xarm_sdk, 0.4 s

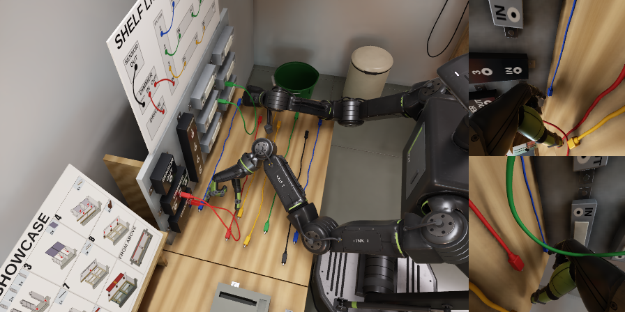R 616 -329 33, 0 -71 -70, 100 2 -2, 61, tips 15 -5 125, 15 98 125, 6 44 74, -10 40 66, -21 39 59. L 611 135 38, 0 72 -69, -100 0 0, 59, tips 15 4 125, 15 -97 126, 6 -44 74, -10 -40 66, -21 -39 59. Base. Camera 362 670 1066, 20 -56 -80, -96 -28 -5
right.set_servo_cartesian([615.7, -329.3, 33.4, -178.8, 45.3, 92.1])
right.set_gripper_position(539)
right.move_thumb(15.1, -4.8, 124.5)
right.move_index(15.3, 98.5, 125.5)
right.move_middle(6.0, 43.6, 74.5)
right.move_ring(-9.7, 40.3, 65.7)
right.move_little(-21.3, 39.4, 59.1)
left.set_servo_cartesian([610.5, 134.6, 37.8, -180.0, 46.1, -90.0])
left.set_gripper_position(520)
left.move_thumb(14.6, 3.5, 124.8)
left.move_index(14.7, -96.7, 125.6)
left.move_middle(6.3, -43.7, 74.1)
left.move_ring(-9.7, -40.3, 65.9)
left.move_little(-20.9, -38.9, 59.2)
base.move(0.0, 0.0, 0.0)

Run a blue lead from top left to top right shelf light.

right.set_servo_cartesian([647.7, -327.4, 35.3, -179.9, 45.2, 91.7])
right.set_gripper_position(534)
right.move_thumb(14.8, -3.9, 124.7)
right.move_index(15.4, 98.5, 125.5)
right.move_middle(6.0, 43.5, 74.5)
right.move_ring(-9.8, 40.6, 65.8)
right.move_little(-20.8, 39.4, 59.1)
left.set_servo_cartesian([642.1, 133.8, 38.2, -179.3, 45.7, -90.2])
left.set_gripper_position(516)
left.move_thumb(14.7, 3.5, 124.8)
left.move_index(14.2, -96.9, 125.3)
left.move_middle(6.2, -43.7, 73.4)
left.move_ring(-9.7, -40.3, 66.0)
left.move_little(-20.6, -39.0, 59.2)
